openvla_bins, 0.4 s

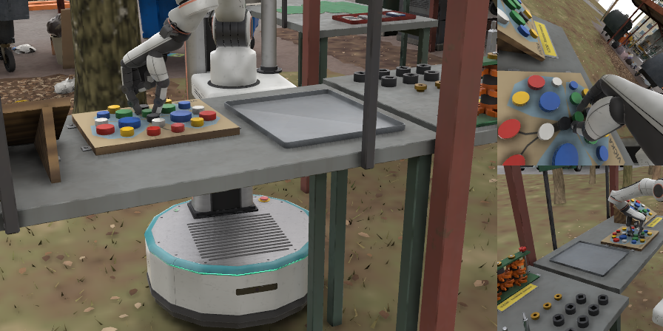R -243 -138 1636, 2 94 35, -91 -13 38, 13, tips 19 44 177, 21 92 178, 9 64 89, -15 61 80, -31 60 72. Camera 483, -1 -94 -35

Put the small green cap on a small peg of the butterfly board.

128 117 120 127 118 124 34 128 124 128 128 130 128 128 127 130 128 128 130 128 128 129
